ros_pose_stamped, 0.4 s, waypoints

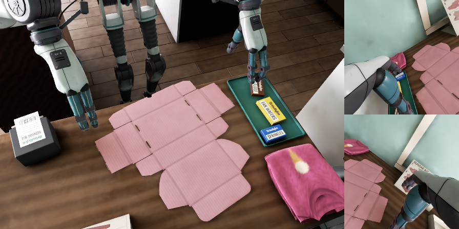R 644 -345 268, 0 0 -100, 100 0 0, 119, tips 21 -14 152, 30 130 154, 6 130 155. L 649 164 214, 0 0 -100, -100 0 0, 119, tips 21 14 152, 30 -130 154, 6 -130 154. Base. Camera 1098 -327 835, -48 26 -84, 42 91 4
right_pose: {position: {x: 0.6444, y: -0.3455, z: 0.2679}, orientation: {x: 0.707, y: 0.707, z: 0.002, w: 0.001}}
right_gripper: {position: 0.1190}
right_thumb: {thumb_x: 0.0213, thumb_y: -0.0136, thumb_z: 0.1519}
right_index: {index_x: 0.0299, index_y: 0.1296, index_z: 0.1536}
right_middle: {middle_x: 0.0057, middle_y: 0.1303, middle_z: 0.1545}
left_pose: {position: {x: 0.6486, y: 0.1643, z: 0.2136}, orientation: {x: -0.707, y: 0.708, z: -0.002, w: 0.001}}
left_gripper: {position: 0.1190}
left_thumb: {thumb_x: 0.0214, thumb_y: 0.0135, thumb_z: 0.1519}
left_index: {index_x: 0.0300, index_y: -0.1296, index_z: 0.1536}
left_middle: {middle_x: 0.0058, middle_y: -0.1301, middle_z: 0.1545}
base: {forward: 0.0000, left: 0.0000, turn_left: 0.000}

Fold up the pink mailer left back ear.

right_pose: {position: {x: 0.6492, y: -0.3467, z: 0.2655}, orientation: {x: 0.707, y: 0.707, z: 0.000, w: 0.000}}
right_thumb: {thumb_x: 0.0212, thumb_y: -0.0135, thumb_z: 0.1519}
right_index: {index_x: 0.0300, index_y: 0.1295, index_z: 0.1536}
left_pose: {position: {x: 0.6530, y: 0.1630, z: 0.2120}, orientation: {x: -0.707, y: 0.707, z: 0.000, w: 0.000}}
left_thumb: {thumb_x: 0.0213, thumb_y: 0.0135, thumb_z: 0.1519}
left_index: {index_x: 0.0300, index_y: -0.1295, index_z: 0.1536}
